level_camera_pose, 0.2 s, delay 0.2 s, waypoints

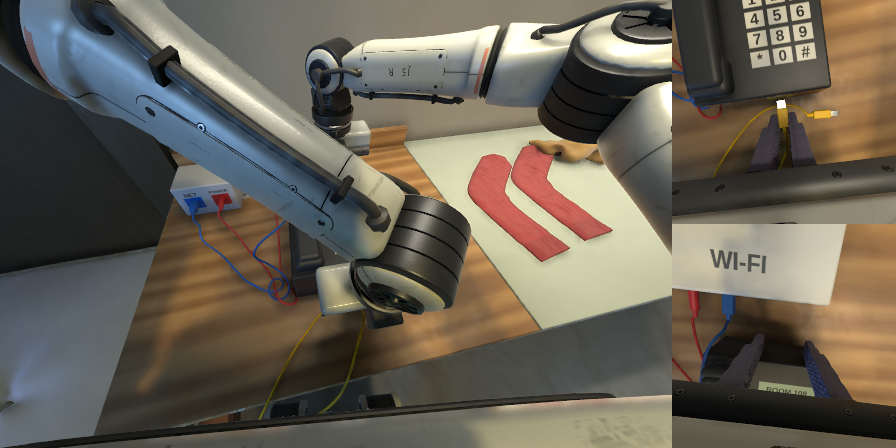R -5 369 392, 0 100 0, 98 0 18, 60. L 38 379 154, -5 96 27, 98 0 18, 14. Base. Head -4 50. Camera 424, 0 77 64, 100 0 0
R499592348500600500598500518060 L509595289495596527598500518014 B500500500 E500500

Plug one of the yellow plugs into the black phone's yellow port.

R499593348500600500598500518060 L509594292496596527598499517000
